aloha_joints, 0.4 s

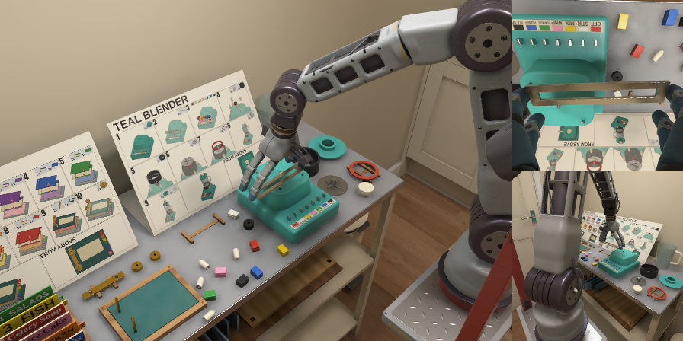R joints -26 15 112 -5 45 -63, 772 214 153, 15 1 -99, -3 100 1, 126, tips 18 -85 140, 18 86 139, -18 79 143, -18 -78 143. Torso joints 314. Base. Camera 139 881 924, 56 -54 -63, -68 -73 2
[-0.461, 0.260, 1.950, -0.079, 0.794, -1.091, 1.00, 0.018, -0.085, 0.140, 0.018, 0.086, 0.139, -0.018, 0.079, 0.143, -0.018, -0.078, 0.143, 0.314, 0.000, 0.000, 0.000]

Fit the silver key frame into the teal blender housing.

[-0.374, 0.209, 2.179, -0.088, 0.619, -1.129, 1.00, 0.018, -0.081, 0.142, 0.018, 0.079, 0.142, -0.018, 0.079, 0.143, -0.018, -0.078, 0.143, 0.314, 0.000, 0.000, 0.000]
